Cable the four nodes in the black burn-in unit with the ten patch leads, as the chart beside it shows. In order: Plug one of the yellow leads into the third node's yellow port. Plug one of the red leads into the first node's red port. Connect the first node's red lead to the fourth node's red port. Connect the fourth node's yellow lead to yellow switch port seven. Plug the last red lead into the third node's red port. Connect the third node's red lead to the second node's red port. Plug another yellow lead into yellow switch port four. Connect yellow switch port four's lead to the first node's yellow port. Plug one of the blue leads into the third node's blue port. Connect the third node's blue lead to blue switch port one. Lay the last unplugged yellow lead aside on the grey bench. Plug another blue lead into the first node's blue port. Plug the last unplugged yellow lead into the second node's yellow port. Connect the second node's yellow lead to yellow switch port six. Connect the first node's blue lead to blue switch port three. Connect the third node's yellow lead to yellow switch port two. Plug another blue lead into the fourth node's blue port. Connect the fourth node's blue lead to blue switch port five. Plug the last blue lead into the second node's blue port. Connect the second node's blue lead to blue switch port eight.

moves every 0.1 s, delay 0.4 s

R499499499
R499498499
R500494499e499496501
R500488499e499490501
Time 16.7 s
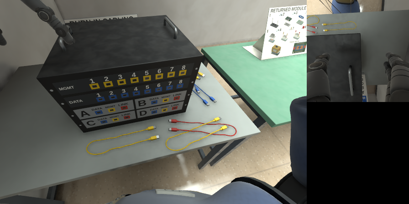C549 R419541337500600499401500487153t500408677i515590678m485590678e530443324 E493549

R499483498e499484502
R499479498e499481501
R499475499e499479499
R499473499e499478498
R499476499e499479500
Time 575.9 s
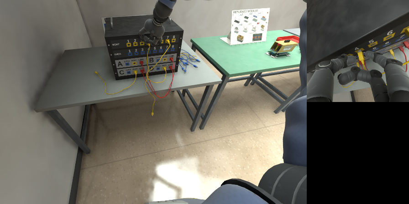C546 R490588458469579553589544486000t500484669i515529678m485475619e612505363 E486546

R497501494509511496500
R496501494510511496500
R497502494510511496500
R498503495510511496500
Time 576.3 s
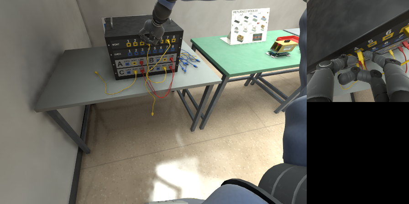C546 R491588458472578557589543484000t500485668i515527678m485475619e612505364 E486546

R498502495509511495500e468490508
R498502496508510496500e467491508
R497500496506506497500
hold
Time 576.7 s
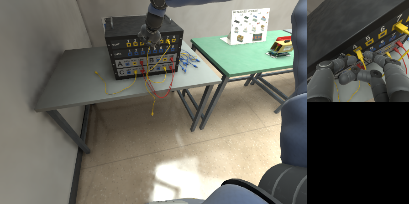C546 R490589457486570570588542476000t500485668i515527678m485475619e604502366 E486546

hold
R500499499
Rt500513498i500490500
Rt500516496i500481493
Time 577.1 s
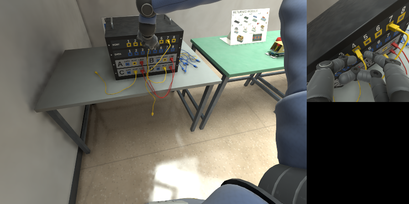C546 R491590456497563578587540471000t500485668i515527678m485475619e593498368 E486546

Rt500514497i500481493
Rt500513494i500482492
Rt500519489
Rt500521488
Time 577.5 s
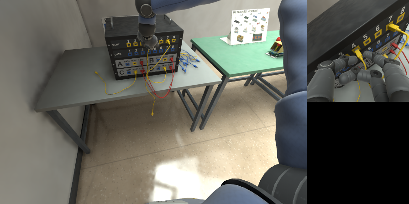C546 R490590456497563578587540470000t500491668i515522678m485475619e592498368 E486546

Rt500521488
R501499499500501500500t500521487
Rt500521488i500479492
hold
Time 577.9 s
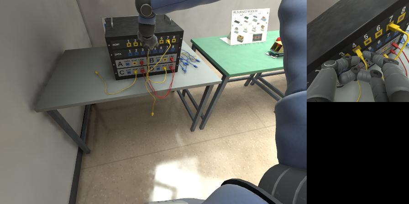C546 R490590456497563578587540471000t500495668i515522677m485475619e592498368 E486546

hold
hold
hold
Rt500480507i500499500
